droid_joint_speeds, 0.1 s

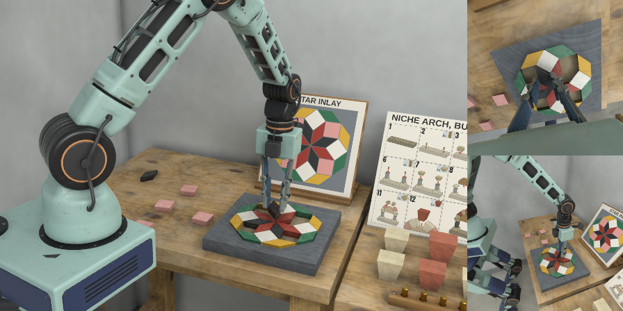R joints 29 37 19 103 -17 42 -12, 506 -121 73, -1 0 -100, 19 -98 0, 28. Torso joints 328. Base. Camera -520 -667 652, 78 51 -37, 55 -83 2

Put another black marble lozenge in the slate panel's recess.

[-0.01, 0.03, -0.02, 0.02, -0.01, -0.05, 0.01, 0.82, 0.000, 0.000, 0.000, 0.00]
